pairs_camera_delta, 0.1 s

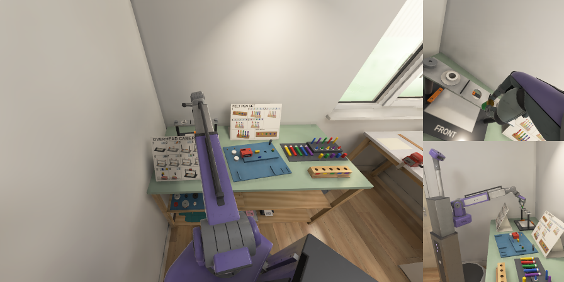R -90 -169 1009, 0 73 69, 2 -69 73, 0, tips 15 35 122, 16 62 122, 7 33 70, -8 29 64, -17 31 56. Base. Head -49 44. Camera 1667, 0 -72 -69

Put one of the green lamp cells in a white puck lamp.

position x=-55 y=-19 z=-2 rotation rx=+0.1 ry=-0.3 rz=+0.2 thumb thumb_x=+1 thumb_y=+12 thumb_z=-4 index index_x=+2 index_y=-11 index_z=-3 middle middle_x=+0 middle_y=+0 middle_z=+1 ring ring_x=+0 ring_y=+0 ring_z=-2 little little_x=+0 little_y=+0 little_z=+1 | base forward=+0 left=+0 turn_left=+0.0
